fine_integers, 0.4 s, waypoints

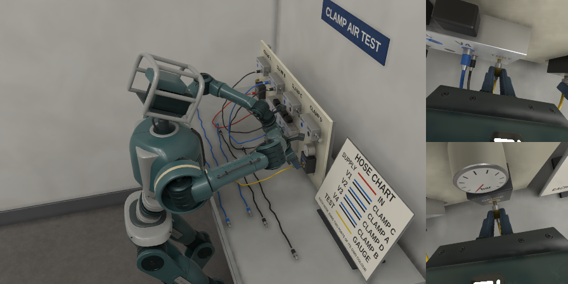R 568 64 96, 52 0 -86, 0 -100 0, 13. L 570 244 108, 51 0 -86, 0 -100 0, 13. Base. Camera -59 -1251 1228, 16 80 -58, 97 -23 -4
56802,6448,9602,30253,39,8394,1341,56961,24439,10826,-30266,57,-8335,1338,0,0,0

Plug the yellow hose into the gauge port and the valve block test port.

57418,6463,9599,30287,-103,8316,0,57524,24389,10716,-30275,98,-8390,27,43,-25,-4
